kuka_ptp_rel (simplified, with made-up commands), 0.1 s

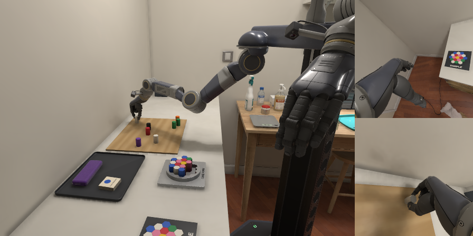R joints 49 54 40 49 -30 -58 -2, 339 -781 50, 0 0 -100, 24 -97 0, 9, tips 15 29 124, 16 61 125, 7 44 71, -10 40 63, -21 39 56. L joints 44 87 -52 89 62 -98 33, 559 239 353, 0 0 -100, -100 0 0, 96, tips 15 12 123, 21 -106 124, 4 -106 125, -13 -107 122, -28 -104 102. Torso joints 602. Base. Camera 957 401 522, -58 -74 -34, -79 62 -1

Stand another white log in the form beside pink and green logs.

R: PTP_REL {A1 0.02, A2 1.07, A3 -0.29, A4 1.47, A5 0.59, A6 -2.51, A7 -1.78}
R: GRIP(0.0)
